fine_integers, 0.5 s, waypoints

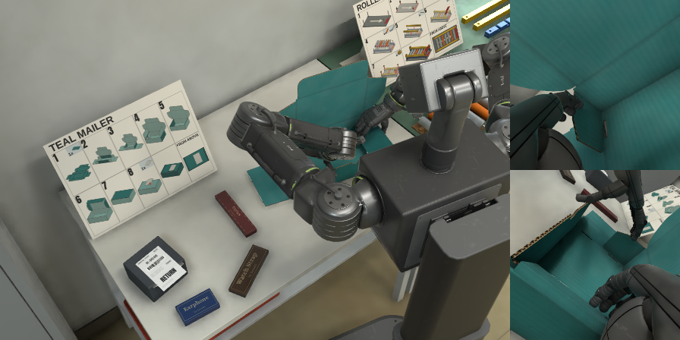R 496 -161 46, 0 8 -100, 10 99 8, 47, tips 13 11 105, 17 69 105, 3 74 105, -10 71 102, -23 72 91. L 462 42 64, 5 1 -100, -96 -27 -5, 81, tips 14 31 89, 18 -110 90, 3 -111 91, -11 -111 87, -26 -106 69. Base. Camera -549 598 1391, 61 -22 -76, -39 -92 -5
49602,-16069,4570,1520,31346,1333,4748,1272,1135,10502,1712,6933,10527,340,7352,10498,-1043,7063,10198,-2256,7189,9137,46203,4249,6377,-24815,18740,-513,8060,1354,3136,8860,1782,-10981,8997,345,-11107,9053,-1066,-11097,8748,-2596,-10558,6928,0,0,0

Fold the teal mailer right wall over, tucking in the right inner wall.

49798,-17045,3172,1139,31462,-1267,1266,1385,3211,10075,1703,5187,10275,343,5959,10370,-1042,5865,10204,-2328,6010,9139,46283,4258,5638,-24925,18762,-376,8060,1680,3141,8894,1777,-10918,9015,385,-10482,9532,-1060,-11068,8808,-2555,-10514,6981,-1,-5,2
